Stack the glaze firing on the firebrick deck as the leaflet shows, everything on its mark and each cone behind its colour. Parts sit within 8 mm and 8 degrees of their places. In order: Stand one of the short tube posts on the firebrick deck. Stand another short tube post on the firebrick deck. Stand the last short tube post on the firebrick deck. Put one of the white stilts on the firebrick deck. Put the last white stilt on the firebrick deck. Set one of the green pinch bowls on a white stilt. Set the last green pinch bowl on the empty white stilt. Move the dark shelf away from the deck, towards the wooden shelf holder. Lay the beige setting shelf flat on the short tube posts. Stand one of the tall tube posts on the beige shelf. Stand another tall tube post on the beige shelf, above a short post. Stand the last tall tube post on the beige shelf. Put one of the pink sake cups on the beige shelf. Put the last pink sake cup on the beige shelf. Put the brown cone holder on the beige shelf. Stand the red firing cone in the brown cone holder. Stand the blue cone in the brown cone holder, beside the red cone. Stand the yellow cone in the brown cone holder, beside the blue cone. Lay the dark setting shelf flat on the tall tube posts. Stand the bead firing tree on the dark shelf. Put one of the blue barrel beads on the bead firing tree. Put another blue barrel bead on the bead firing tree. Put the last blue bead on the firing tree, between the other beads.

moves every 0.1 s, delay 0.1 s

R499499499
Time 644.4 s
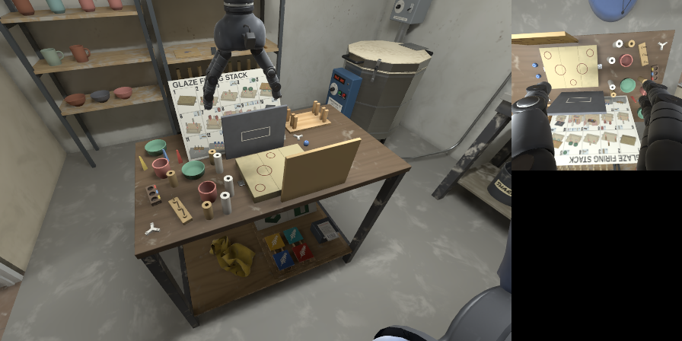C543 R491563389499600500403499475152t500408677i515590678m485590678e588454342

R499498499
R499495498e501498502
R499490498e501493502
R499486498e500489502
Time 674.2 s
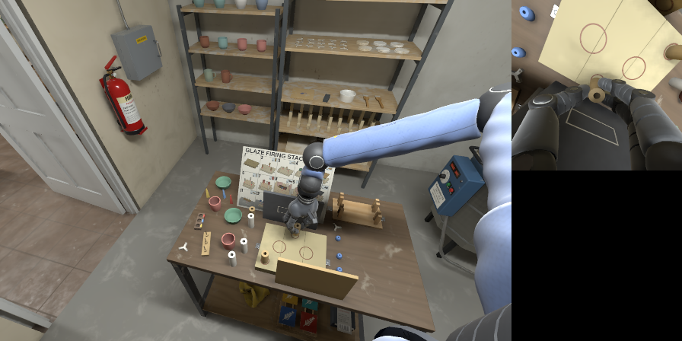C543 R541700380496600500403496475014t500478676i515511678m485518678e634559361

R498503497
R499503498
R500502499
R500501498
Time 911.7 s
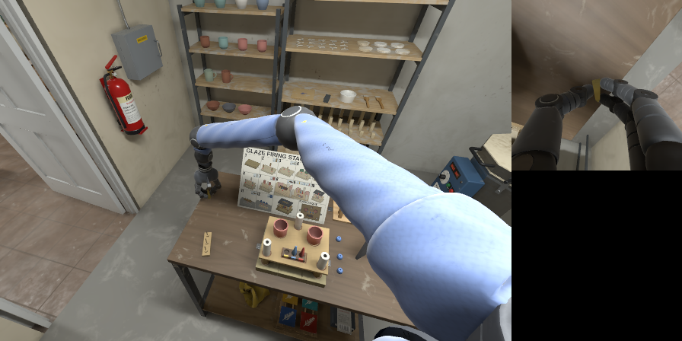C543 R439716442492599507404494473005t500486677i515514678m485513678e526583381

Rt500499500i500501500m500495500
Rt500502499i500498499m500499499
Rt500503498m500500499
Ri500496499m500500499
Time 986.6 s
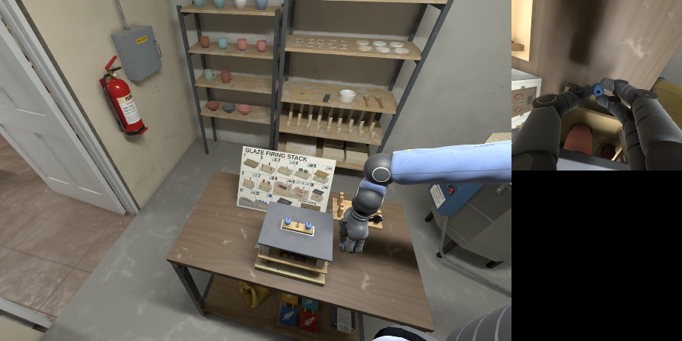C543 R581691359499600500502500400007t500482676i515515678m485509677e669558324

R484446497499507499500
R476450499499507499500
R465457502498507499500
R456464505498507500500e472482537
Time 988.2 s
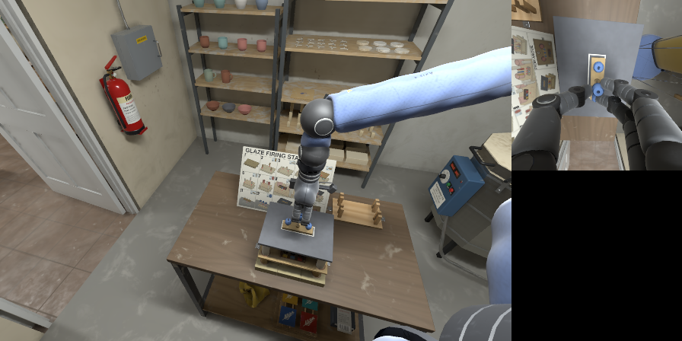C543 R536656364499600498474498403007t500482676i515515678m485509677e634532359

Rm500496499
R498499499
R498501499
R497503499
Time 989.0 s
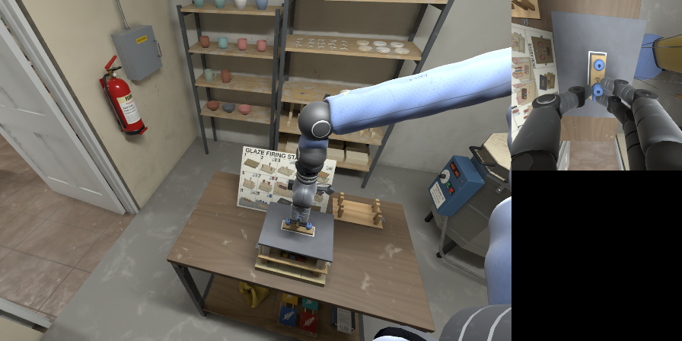C543 R535658364499600498474498403008t500482676i515515678m485509678e633534360

R499502498
R499503499
R499504499
R499505498
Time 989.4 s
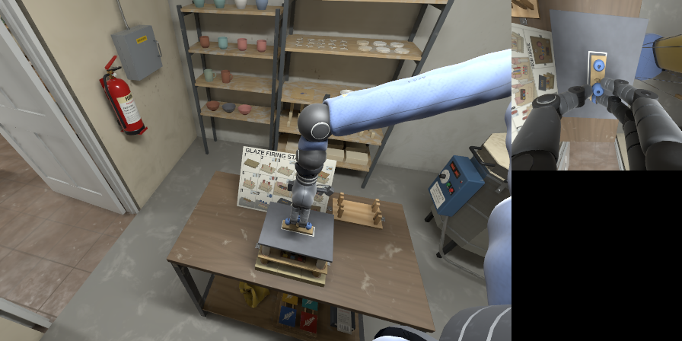C543 R535660364499600498474498403008t500482676i515515678m485510678e633534361

R499504498500500500500
R499504499
R499504499
R499505499
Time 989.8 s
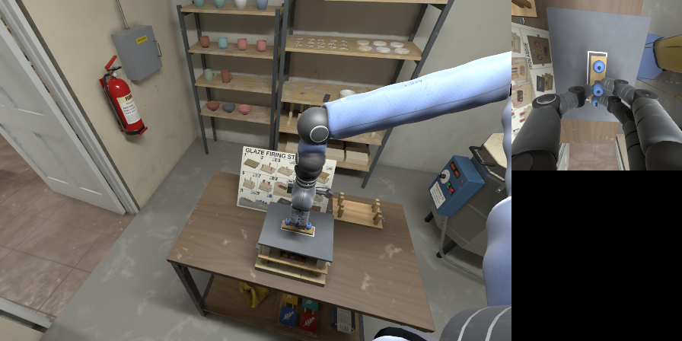C543 R535662364499600498474498403008t500482676i515515678m485510678e633536361

R499504499
R499504498
R499504498
R499504499
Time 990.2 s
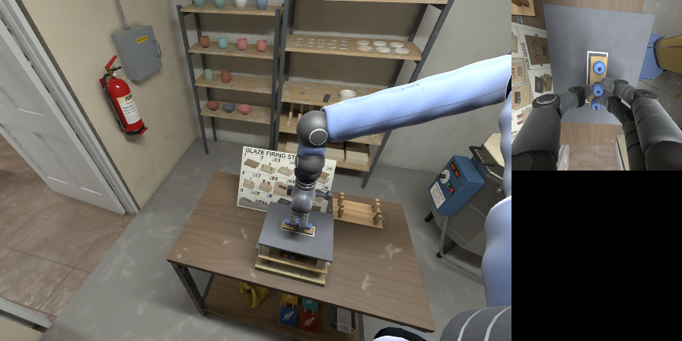C543 R535665364499600498474498403008t500482676i515515678m485510678e632538362

R499502499
R499501499
R499501498
R499501498
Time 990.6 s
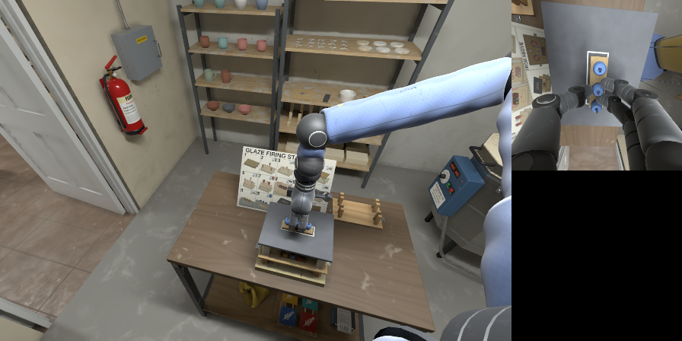C543 R535667364499600498474498403008t500482676i515515678m485510678e632539362

R499501498
R499499499t500507497i500493497m500496498
Rt500508497i500492497
hold
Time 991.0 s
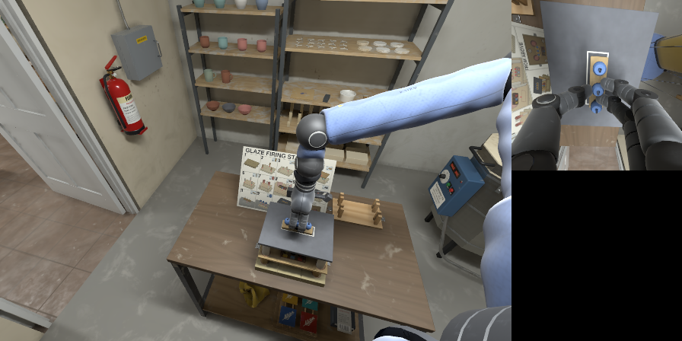C543 R535667364499600498474498403007t500482676i515515678m485509678e632539362

hold
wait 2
Rt500507498i500493498
Rt500503499i500497499m500498499
Rt500499500i500501500m500501500
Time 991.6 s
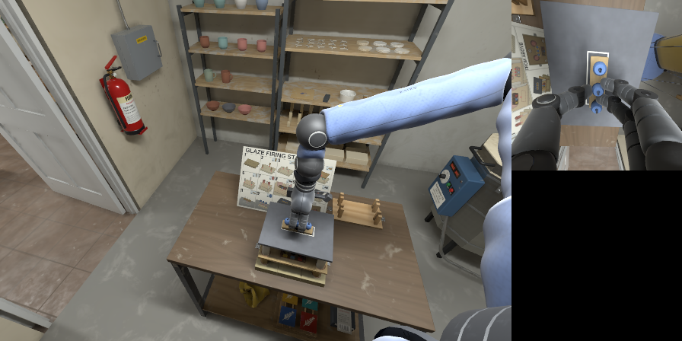C543 R535667364499600498474498403007t500482676i515515678m485509678e632539362

Rt500498500i500502500m500502500
Rt500497500i500503500m500503500
Rt500497500i500503500m500504500
Ri500503500
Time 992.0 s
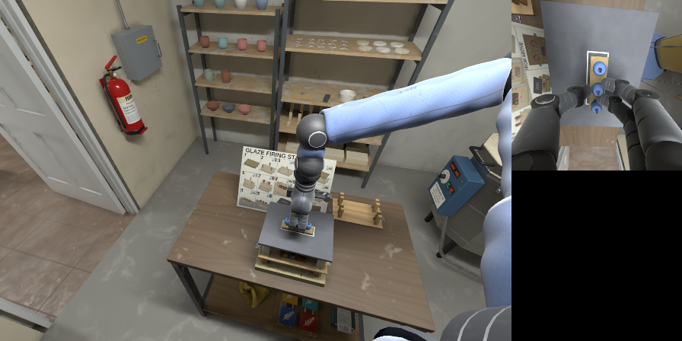C543 R535667364499600498474498403012t500480676i515517678m485511678e632539362

Rt500499500m500507500
Rm500507500
hold
hold
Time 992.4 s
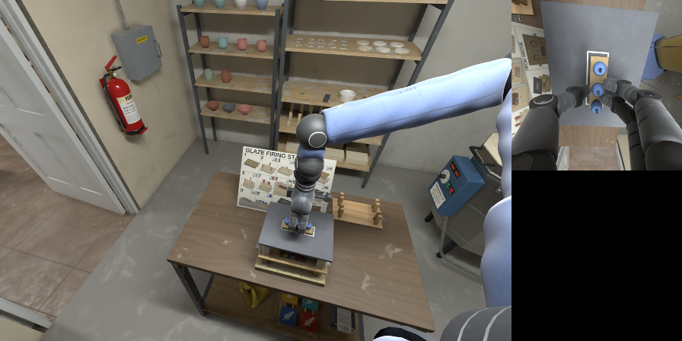C543 R535667364499600498474498403018t500478676i515520678m485517678e632539362

hold
R499488498t500494500i500507500m500507500
R499477498t500485500i500515500m500515500
R501468498t500483500i500517500m500517500
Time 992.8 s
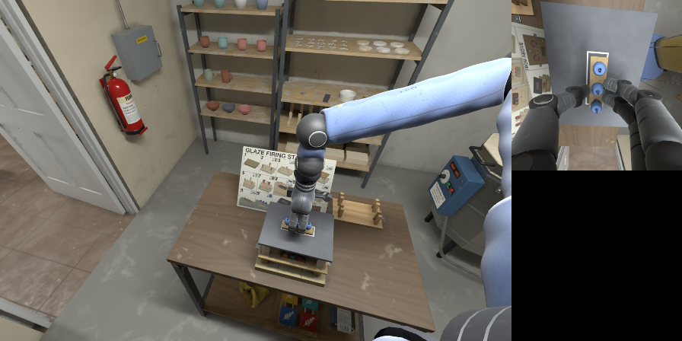C543 R535665364499600498474498403021t500477676i515521678m485521678e633538361

R506464496i500513500
R520469490m500507500e525486477
R535479484
R544486480
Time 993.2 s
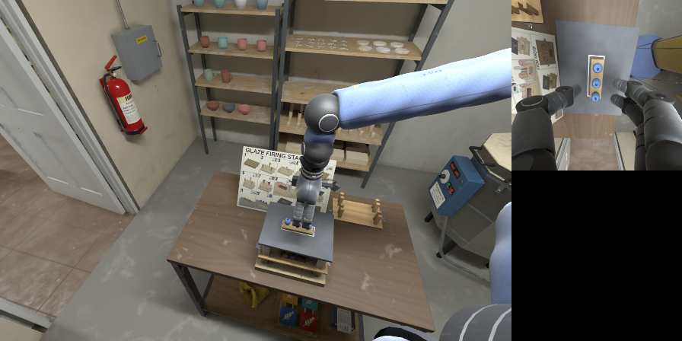C543 R539652362499600498474498403054t500461676i515538678m485537678e639532356

R547491479
R542494481
R535495484
R526496488e524507469
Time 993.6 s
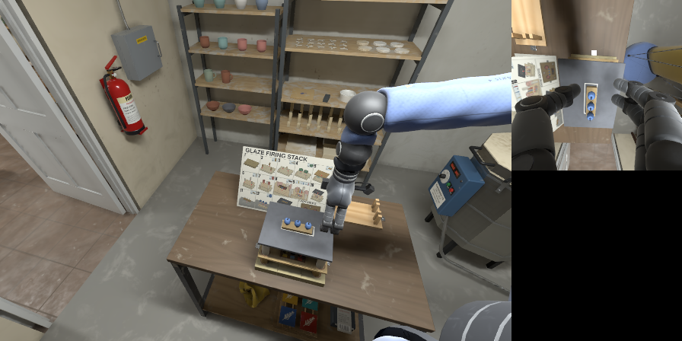C543 R557648354498600498474498403056t500460676i515538678m485538678e659535337

R519496491
R509497494
R503499497
R500499499
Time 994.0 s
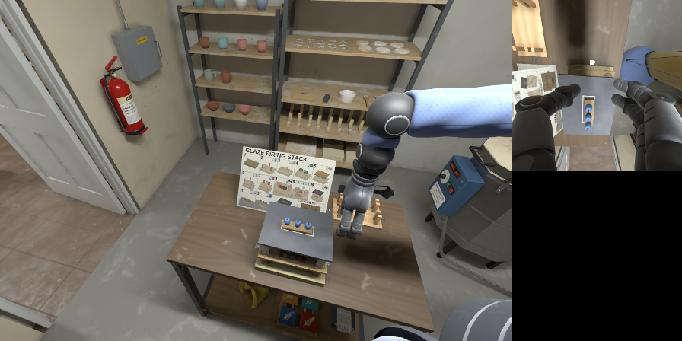C543 R566647351498600498475498403056t500460676i515538678m485538678e667537327

hold
R499498499500500499500
hold
hold
